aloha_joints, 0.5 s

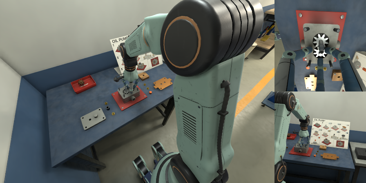R joints 6 10 103 2 56 21, 441 -41 79, 1 1 -100, 88 -47 0, 36, tips 0 -33 147, 20 11 150, -19 11 149. Torso joints 157. Camera 46 168 554, 55 -36 -76, -55 -84 0
[0.103, 0.171, 1.791, 0.043, 0.977, 0.363, 0.25, 0.000, -0.033, 0.147, 0.020, 0.011, 0.150, -0.019, 0.011, 0.149, 0.157]

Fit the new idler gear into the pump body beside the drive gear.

[0.104, 0.171, 1.787, 0.043, 0.980, 0.371, 0.37, 0.000, -0.040, 0.147, 0.027, 0.016, 0.152, -0.027, 0.014, 0.151, 0.157]
